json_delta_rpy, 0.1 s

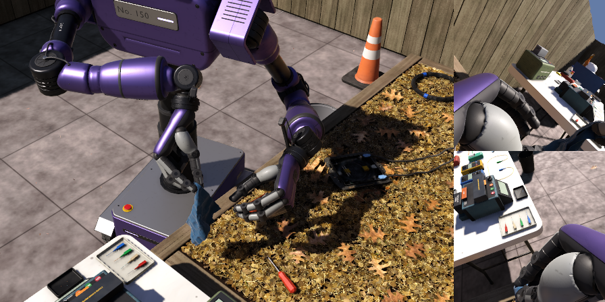R 554 405 869, 22 67 -71, 62 -66 -43, 0, tips 27 69 219, 42 89 220, 12 89 220, -18 75 98, -39 74 89. L 485 532 778, 63 -69 -35, -74 -67 0, 34, tips 26 -52 218, 41 -112 219, 11 -112 219, -17 -71 116, -37 -68 105. Camera 1665 1085 2066, -69 -35 -63, -45 89 0

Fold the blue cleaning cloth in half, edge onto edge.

{"right": {"position": {"x": 1.4, "y": -1.6, "z": -0.7}, "rotation": {"roll": 0.1, "pitch": -0.2, "yaw": -1.2}}, "left": {"position": {"x": 0.4, "y": -3.2, "z": 1.9}, "rotation": {"roll": 0.0, "pitch": 0.2, "yaw": 1.3}}}
